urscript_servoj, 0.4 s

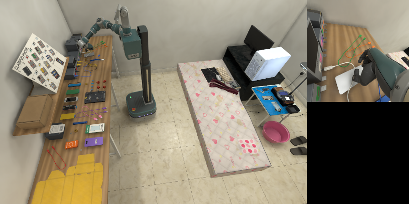R joints 90 57 -119 81 -113 95 -10, 506 -478 60, 20 -24 -95, -70 -71 4, 12, tips 17 28 106, 17 66 108, 7 43 74, -10 40 66, -21 39 60. Torso joints 701. Base. Camera 195 1417 1305, -15 -58 -80, -96 27 -1
servoj([1.5657, 0.9863, -2.0700, 1.4224, -1.9779, 1.6555, -0.1664])
rq_move(223)
set_thumb([0.017, 0.028, 0.106])
set_index([0.017, 0.066, 0.108])
set_middle([0.007, 0.043, 0.074])
set_ring([-0.010, 0.040, 0.066])
set_little([-0.021, 0.039, 0.060])
set_torso([0.701])
set_base([0.000, 0.000, 0.0000])

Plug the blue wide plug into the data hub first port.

servoj([1.4829, 0.8968, -1.9678, 1.2526, -1.7019, 1.8546, 0.2143])
set_thumb([0.017, 0.028, 0.107])
set_index([0.017, 0.067, 0.108])
set_middle([0.007, 0.043, 0.073])
set_little([-0.022, 0.039, 0.059])
set_base([0.000, 0.000, 0.0001])
